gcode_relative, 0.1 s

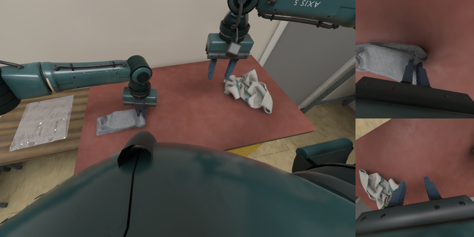R 439 -226 370, 1 2 -100, 18 98 2, 45. L 458 58 214, 3 17 -98, -14 -97 -18, 10. Base. Camera 99 -15 674, 55 -12 -83, -21 -98 0

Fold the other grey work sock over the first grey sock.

T2 G91 G1 X-0.1 Y3.1 Z7.2 A-1.0 B0.1 C0.5 S4.7
